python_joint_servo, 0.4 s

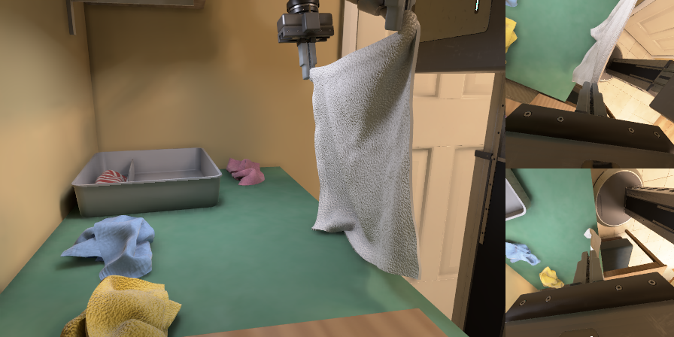R joints 115 28 -101 136 -61 15 108, 365 -110 313, -6 22 -97, -100 -7 5, 2. L joints 120 47 -93 139 -70 32 -58, 352 210 375, -9 -25 -96, -92 -34 18, 3. Torso joints 782. Base. Camera 617 674 301, -16 -96 -24, -99 16 0
right.servo_j([2.006, 0.481, -1.765, 2.370, -1.059, 0.259, 1.892])
right.gripper.move(0.002)
left.servo_j([2.095, 0.827, -1.616, 2.425, -1.225, 0.558, -1.019])
left.gripper.move(0.003)
torso.move(0.782)
base.move(0.000, 0.000, 0.000)

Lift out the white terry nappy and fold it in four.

right.servo_j([2.160, 0.468, -1.723, 2.403, -1.077, 0.421, 2.017])
left.servo_j([2.085, 0.848, -1.630, 2.450, -1.220, 0.561, -1.296])
left.gripper.move(0.005)
torso.move(0.784)
